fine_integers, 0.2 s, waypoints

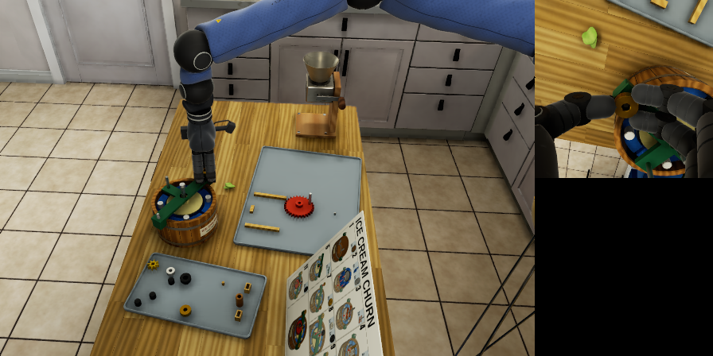R 922 -256 116, 0 1 -100, -33 95 1, 14, tips 0 -19 158, 15 17 160, -15 17 160. Base. Camera 581 627 947, 14 -73 -67, -98 -20 1
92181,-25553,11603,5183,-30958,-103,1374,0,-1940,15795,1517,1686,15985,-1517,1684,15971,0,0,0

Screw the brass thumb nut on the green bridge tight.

91994,-25419,11535,-1776,-31344,-125,0,0,-1433,15594,1517,1225,15791,-1517,1276,15797,-1,4,4
